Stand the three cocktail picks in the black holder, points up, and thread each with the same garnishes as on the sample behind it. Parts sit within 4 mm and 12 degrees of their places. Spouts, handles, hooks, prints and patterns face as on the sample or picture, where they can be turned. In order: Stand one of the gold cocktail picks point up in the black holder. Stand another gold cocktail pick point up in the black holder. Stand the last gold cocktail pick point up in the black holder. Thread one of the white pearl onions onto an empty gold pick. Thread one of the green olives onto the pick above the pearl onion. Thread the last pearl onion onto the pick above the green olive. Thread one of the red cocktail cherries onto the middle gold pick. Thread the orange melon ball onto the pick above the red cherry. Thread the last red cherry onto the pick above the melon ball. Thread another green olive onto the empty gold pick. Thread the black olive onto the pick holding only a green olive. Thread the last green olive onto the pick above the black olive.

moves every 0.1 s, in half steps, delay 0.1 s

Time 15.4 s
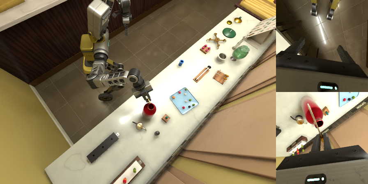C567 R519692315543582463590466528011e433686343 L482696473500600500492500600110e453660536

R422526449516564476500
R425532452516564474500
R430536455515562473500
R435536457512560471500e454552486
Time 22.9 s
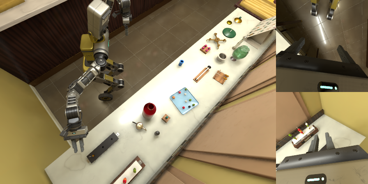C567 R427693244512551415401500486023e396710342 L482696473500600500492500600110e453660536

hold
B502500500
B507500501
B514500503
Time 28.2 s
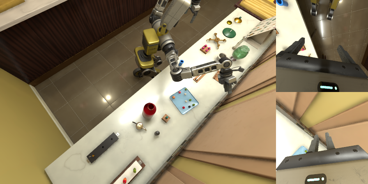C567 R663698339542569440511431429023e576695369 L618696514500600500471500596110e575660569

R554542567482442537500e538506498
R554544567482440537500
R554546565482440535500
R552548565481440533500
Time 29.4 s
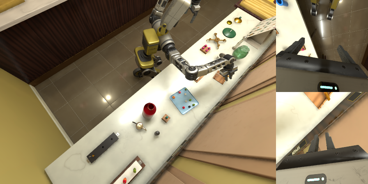C567 R699732382550582471583465542023e603695372 L618696514500600500471500596110e575660569

R555574568484450513500
R554574565488460509500
R546570557493474505500
R541560548496486501500
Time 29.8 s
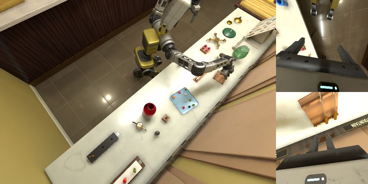C567 R710748396550584479567478571023e615693379 L618696514500600500471500596110e575660569

R529544536498494501500
R518528523
R508512510
hold
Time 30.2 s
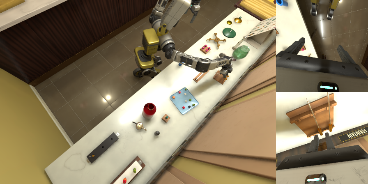C567 R715757403550584479564480574023e624692386 L618696514500600500471500596110e575660569

hold
hold
R500500500
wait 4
R499500498
hold
hold
hold
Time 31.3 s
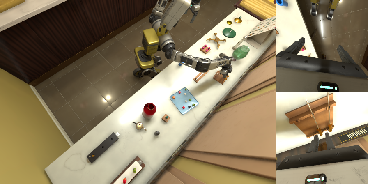C567 R715757403550584480564480574023e624692386 L618696514500600500471500596110e575660569

R497504497500498500500
R495508493
R495512493
R499514496
R500514500
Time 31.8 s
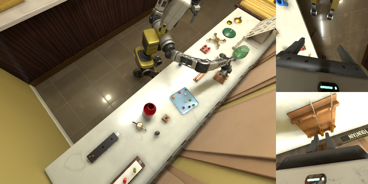C567 R715758402550584480563480575023e623693385 L618696514500600500471500596110e575660569

R501516502
R503520503
R504522505
R504520505
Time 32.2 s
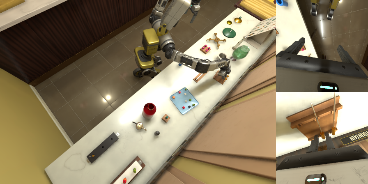C567 R715763402550584480563480575023e625694386 L618696514500600500471500596110e575660569

R501516504
hold
R500502500
hold
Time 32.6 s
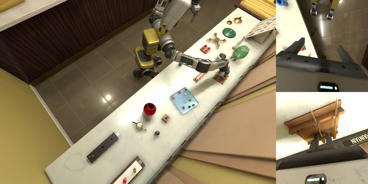C567 R715765403551584480563480575023e626694386 L618696514500600500471500596110e575660569

R500500500500500500477
hold
hold
hold
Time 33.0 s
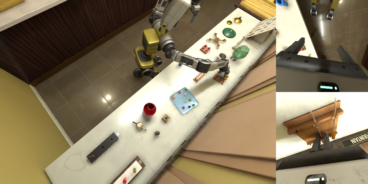C567 R715765403551584480563480575011e626694386 L618696514500600500471500596110e575660569

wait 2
R499490498
R499476498
R499450498
R500428500
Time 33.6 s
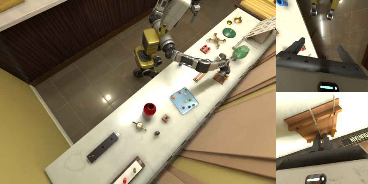C567 R715762402550584480563480575011e625693386 L618696514500600500471500596110e575660569

R500414500
R500410500
R499406498e486480503
R500404500
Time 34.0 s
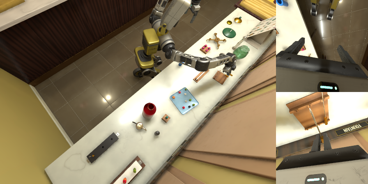C567 R715741402551584480563479575011e621688386 L618696514500600500471500596110e575660569

R500404500
R500402500
R500402500
R500406500
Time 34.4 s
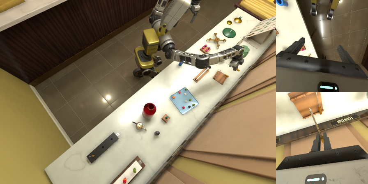C567 R715723402551584480563479575011e620683389 L618696514500600500471500596110e575660569

R500418500
R500430500
R500444500
R500456500
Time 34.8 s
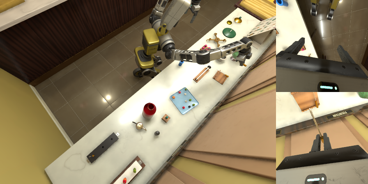C567 R715706402551584480563479575011e620678394 L618696514500600500471500596110e575660569

R502476499
hold
hold
R500500500
B499500500
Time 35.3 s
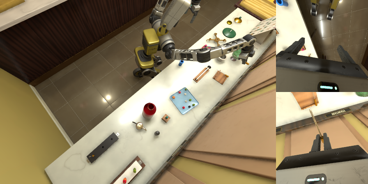C567 R715702402551584480563480575011e620676397 L618696514500600500471500596110e575660569

B496500499
B489500497
B481500496
B472500494
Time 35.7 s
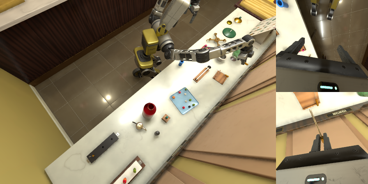C567 R712702401550584480564480574011e618676396 L615696512500600500471500596110e574660568

B465500492
B458501490
B451501489
B445501488
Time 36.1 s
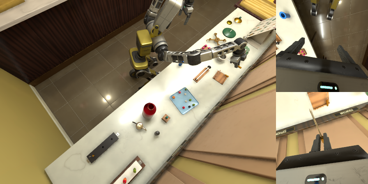C567 R695702392550584478566480573011e602676391 L601696507500600500474500596110e562660564

B441500486
B437500485
B433501484
B430501484
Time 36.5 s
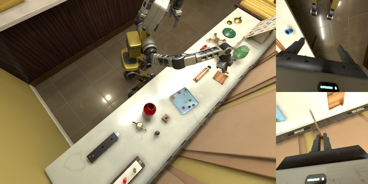C567 R662702378549584476569480569011e566676379 L573696496500600500478500598110e535660554

B428501484
B427501484
B427502483
B428501483
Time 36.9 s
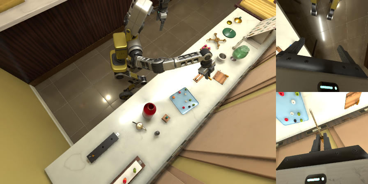C567 R626702364548584474572479566011e531676371 L543696487500600500483500599110e508660547

B430501484
B433501485
B437501485
B441501486
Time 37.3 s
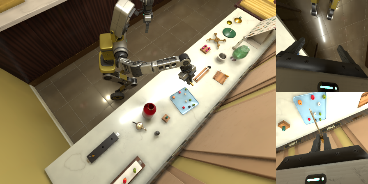C567 R592702353546584472575479562011e498676364 L515696480500600500488500599110e483660541

B446501488
B452500489
B459500490
B466500492
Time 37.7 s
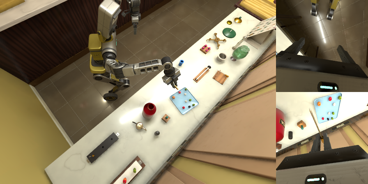C567 R570701347546584470577479560011e478676361 L497696476500600500491500600110e468660539

B474500494
B481500496
B489500498
hold
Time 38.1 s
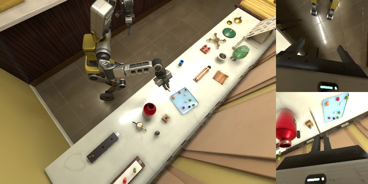C567 R557702344545584469578479559011e463676359 L486696473500600500492500600110e457660537

hold
hold
hold
hold
hold
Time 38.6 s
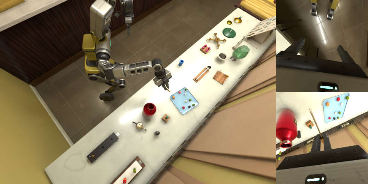C567 R557702344545584469578480559011e464676359 L487696474500600500492500600110e457660537

R490494496
R474488489
R450478477
R428474466502504499500
R412478457505518496500
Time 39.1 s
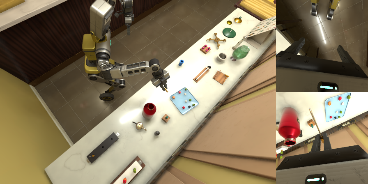C567 R552699341545584469578480559011e459676356 L487696474500600500492500600110e457660537

R405490450509534490500
R402504444514550486500
R406516443516560481500
R414524446517566478500e437552460
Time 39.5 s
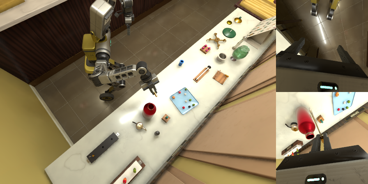C567 R532697331544583465587470539011e442680348 L487696474500600500492500600110e457660537

R420528450518568476500
R424532450517566472500
R429536451514566471500
R431538452514566471500
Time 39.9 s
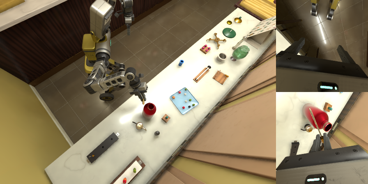C567 R515702320540580455587451492011e429693340 L487696474500600500492500600110e457660537

R434540453515566468500
R436540452515564466500
R436542452512562465500
R438542452511562463500
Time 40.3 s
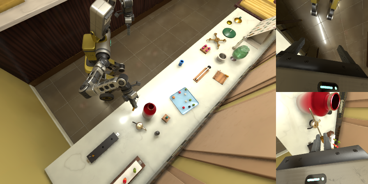C567 R501711310535576445559437450011e418703337 L487696474500600500492500600110e457660537

R440542453510560461500
R440542453510560460500
R440542453509558458500
R442544452506558457500
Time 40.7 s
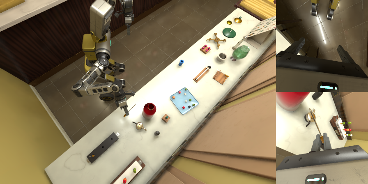C567 R486721299529570435506431428011e401707342 L487696474500600500492500600110e457660537

R444544451506556455500
R446544450505554453500
R443544447505554453500
R444544445504554451500
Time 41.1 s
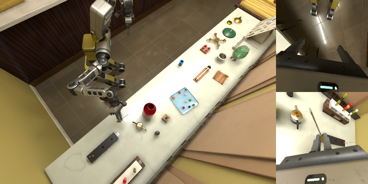C567 R476729290524565428460439432011e394711346 L487696474500600500492500600110e457660537

R443544443503552449500e471544514
R444544440501550448500e477550511
R443544437501550448500e480554510
R440544429501548448500
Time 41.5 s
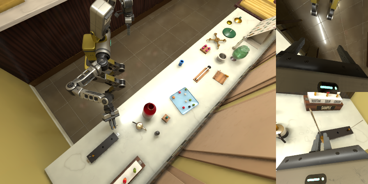C567 R462740276518557420416467458011e387723349 L487696474500600500492500600110e457660537

R439542423499544449500
R446532423498532462500
R454522428499520477500
R467512444500510489500
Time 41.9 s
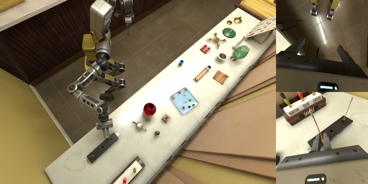C567 R451748262513553416402495482011e386730350 L487696473500600500492500600110e457660537

R480506465499504496500
R491502484
hold
hold
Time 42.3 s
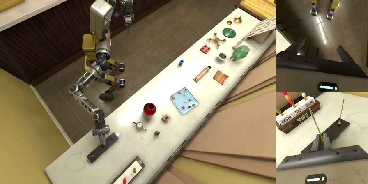C567 R446750253511551415401500487011e388731349 L487696474500600500492500600110e457660537

hold
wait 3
R503498501
hold
hold
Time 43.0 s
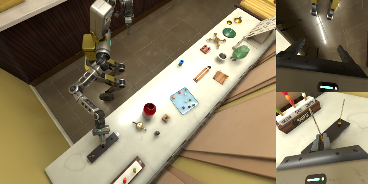C567 R447749254511552415401500486011e388731349 L487696474500600500492500600110e457660537

hold
R496502484
R490504470
R489508468499500498500
R490508476
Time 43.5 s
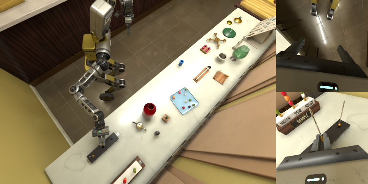C567 R445750250511552415401500487011e389731348 L487696474500600500492500600110e457660537

R496510484
R498512490
R500514494e503516501
R499514496e501514502
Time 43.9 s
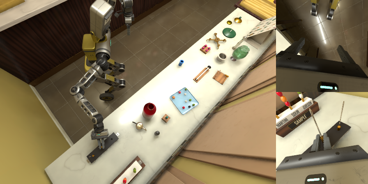C567 R444752246512551415401500486011e391733347 L487696474500600500492500600110e457660537

R499514498
R498514501
R501516502
R500522500
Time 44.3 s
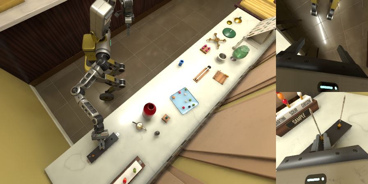C567 R444755246512551415401500487011e391734347 L487696474500600500492500600110e457660537

R500522500
R500518500
R500510500
hold
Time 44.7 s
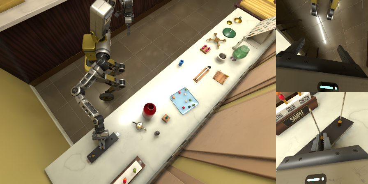C567 R444759246512551415401500487011e390735348 L487696474500600500492500600110e457660537

hold
R500504500500500500512
hold
hold
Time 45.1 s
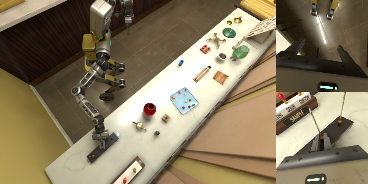C567 R444760246512551415401500487023e390736348 L487696474500600500492500600110e457660537

hold
R501494504
R500484511
R497464519
R495440521
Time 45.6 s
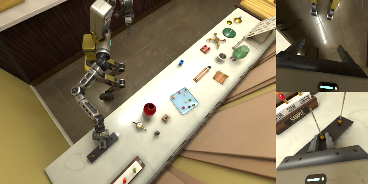C567 R444757248512551415401500486023e389734348 L487696474500600500492500600110e457660537

R495420521
R497412520
R498408518e499470498
R498404516e504472494
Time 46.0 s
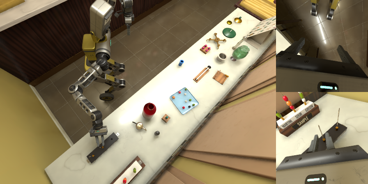C567 R443743252512551415401500486023e387729349 L487696474500600500492500600110e457660537

R500402515
R499400513
R498398512
R498396512
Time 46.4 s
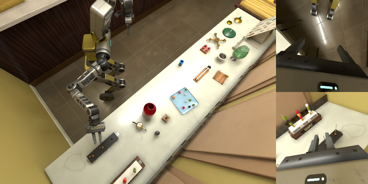C567 R443719256512551415401500486023e389720348 L487696474500600500492500600110e457660536

R500402511
R499414509e523468489
R498430507e519474493
R498444505
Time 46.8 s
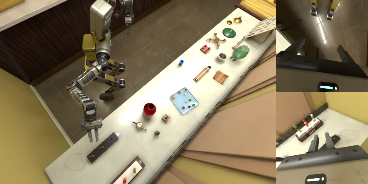C567 R443701258512551415401500486023e393713346 L486696474500600500493500600110e457660537

R499462503
R500482500
R500496500
hold
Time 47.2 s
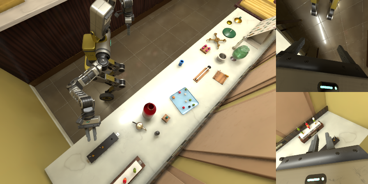C567 R443693258512551415401500486023e395709345 L487696474500600500492500600110e457660537

hold
hold
hold
R497500499
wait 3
